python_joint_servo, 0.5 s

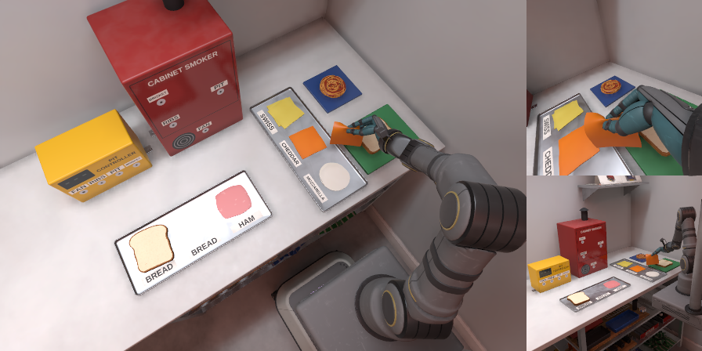R joints 33 21 -11 123 -70 -36 117, 484 -214 112, 61 53 -60, 56 -81 -15, 0, tips 12 30 105, 14 44 106, 5 38 54. Torso joints 526. Base. Camera 229 239 871, 32 -20 -93, -53 -85 -1
arm.servo_j([0.577, 0.365, -0.192, 2.147, -1.215, -0.631, 2.051])
arm.gripper.move(0.000)
arm.move_thumb(0.012, 0.030, 0.105)
arm.move_index(0.014, 0.044, 0.106)
arm.move_middle(0.005, 0.038, 0.054)
torso.move(0.526)
base.move(0.000, 0.000, 0.000)

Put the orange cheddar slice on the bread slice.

arm.servo_j([0.470, 0.269, -0.257, 2.275, -0.663, -0.395, 1.849])
arm.move_thumb(0.013, 0.040, 0.102)
arm.move_index(0.016, 0.034, 0.102)
